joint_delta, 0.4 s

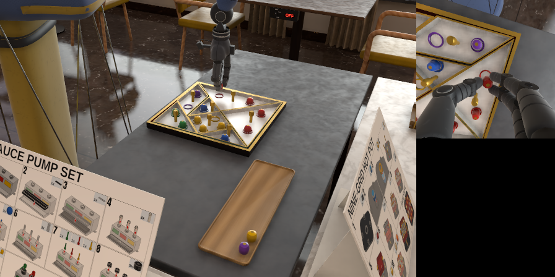R joints 83 28 -112 116 -66 -17 99, 576 -49 67, 1 6 -100, 23 97 6, 12, tips 0 -17 177, 15 17 177, -15 17 178. Torso joints 830. Base. Camera 589 -1496 737, -3 85 -53, 100 5 2

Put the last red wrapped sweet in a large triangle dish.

R499501500499502498498488t500507497i500496499m500492497 B500500500
